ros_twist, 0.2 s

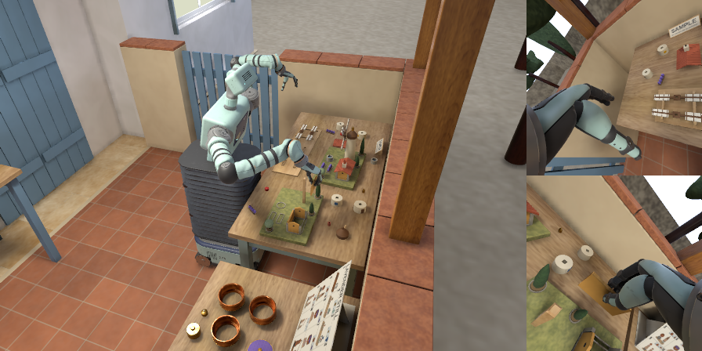R 587 -312 196, 3 1 -100, 100 -6 3, 2, tips 13 33 104, 20 47 105, 5 47 105. L 290 433 302, 0 0 -100, -71 -71 0, 81, tips 13 10 103, 18 -89 104, 3 -90 105. Base. Camera 797 -1606 1231, -26 75 -60, 95 30 -4

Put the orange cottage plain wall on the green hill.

right_twist: {linear: {x: -0.018, y: -0.226, z: -0.086}, angular: {x: 0.00, y: 0.00, z: 0.00}}
right_gripper: {position: 0.000}
right_thumb: {thumb_x: 0.000, thumb_y: 0.000, thumb_z: 0.000}
right_index: {index_x: 0.000, index_y: 0.000, index_z: 0.000}
right_middle: {middle_x: 0.000, middle_y: 0.000, middle_z: 0.000}
left_twist: {linear: {x: 0.000, y: 0.000, z: 0.000}, angular: {x: 0.00, y: 0.00, z: 0.00}}
left_gripper: {position: 0.081}
left_thumb: {thumb_x: 0.000, thumb_y: 0.000, thumb_z: 0.000}
left_index: {index_x: 0.000, index_y: 0.000, index_z: 0.000}
left_middle: {middle_x: 0.000, middle_y: 0.000, middle_z: 0.000}
cmd_vel: {linear: {x: 0.000, y: 0.000}, angular: {z: 0.00}}
